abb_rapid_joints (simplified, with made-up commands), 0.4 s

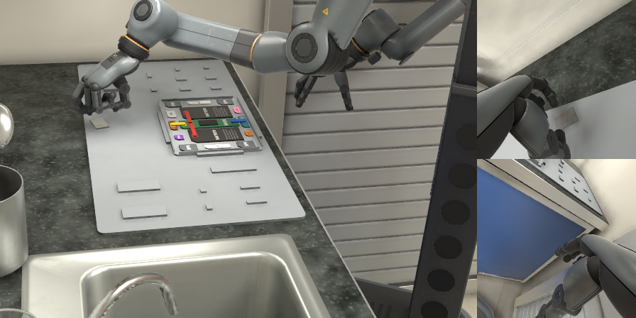R joints -40 35 -45 111 -45 -34 65, 231 -139 767, 0 0 -100, 98 17 0, 96, tips 17 -13 122, 29 106 123, 6 107 125, -18 107 121. L joints 14 13 -19 78 -19 -75 75, 593 288 849, 0 0 -100, -64 -77 0, 23, tips 17 -19 107, 26 -73 109, 6 -44 75, -13 -40 67. Torso joints 781. Camera -101 1579 1546, 26 -84 -48, -94 -32 5
T_ROB_R: MoveAbsJ [-39.8,35.3,-45.3,111.2,-44.8,-34.1,64.7], v10, fine, tool0;
T_ROB_R: g_MoveTo 96.0;
T_ROB_R: Set_thumb [16.8,-12.8,121.9];
T_ROB_R: Set_index [29.1,106.0,123.5];
T_ROB_R: Set_middle [5.6,107.1,124.6];
T_ROB_R: Set_ring [-18.0,106.8,121.1];
T_ROB_L: MoveAbsJ [14.1,13.1,-18.8,77.8,-18.5,-75.4,75.3], v10, fine, tool0;
T_ROB_L: g_MoveTo 22.5;
T_ROB_L: Set_thumb [17.4,-19.4,107.5];
T_ROB_L: Set_index [26.4,-73.2,109.3];
T_ROB_L: Set_middle [5.6,-43.6,74.8];
T_ROB_L: Set_ring [-13.1,-40.0,66.7];
Set_torso [781.1];

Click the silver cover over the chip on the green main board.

T_ROB_R: MoveAbsJ [-39.7,35.2,-45.4,111.1,-44.7,-34.1,64.6], v10, fine, tool0;
T_ROB_R: Set_thumb [16.8,-12.7,121.9];
T_ROB_R: Set_index [29.1,105.9,123.5];
T_ROB_R: Set_middle [5.6,107.0,124.6];
T_ROB_L: MoveAbsJ [16.4,12.8,-19.2,73.9,-19.1,-76.1,79.8], v40, fine, tool0;
T_ROB_L: g_MoveTo 23.1;
T_ROB_L: Set_thumb [17.3,-19.3,107.5];
T_ROB_L: Set_index [26.8,-73.2,109.3];
